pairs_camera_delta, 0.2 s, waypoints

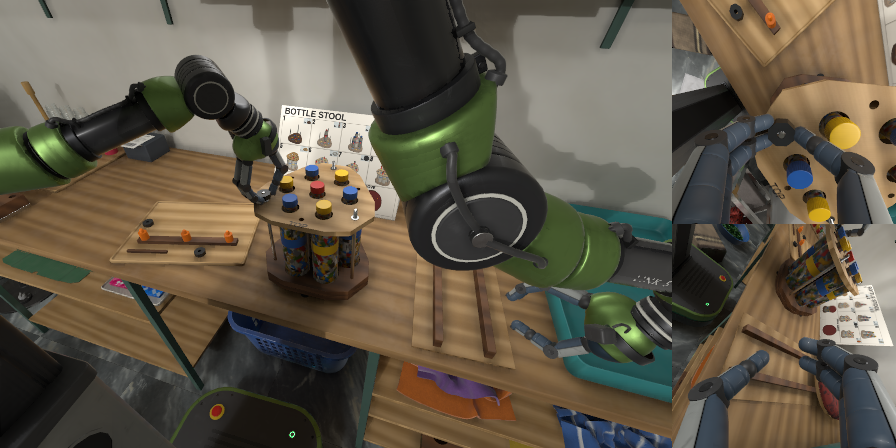R 301 142 497, -62 4 78, -3 -100 3, 32, tips 0 -25 145, 12 24 147, -12 24 147. L -151 -67 648, -1 77 63, 73 -43 53, 20, tips 0 18 144, 12 -19 146, -12 -18 146. Base. Camera 604, 0 -77 -64

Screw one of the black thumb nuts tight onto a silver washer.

R: position x=+0 y=+0 z=+0 rotation rx=+0.1 ry=+0.0 rz=+0.0 grip=-1 thumb thumb_x=+0 thumb_y=+0 thumb_z=+0 index index_x=+0 index_y=+0 index_z=+0 middle middle_x=+0 middle_y=+0 middle_z=+0 | L: position x=-1 y=-1 z=+0 rotation rx=+0.4 ry=+1.9 rz=+1.2 grip=+4 thumb thumb_x=+0 thumb_y=+3 thumb_z=+0 index index_x=+0 index_y=-2 index_z=+0 middle middle_x=+0 middle_y=-2 middle_z=+0 | base forward=+0 left=+0 turn_left=+0.0
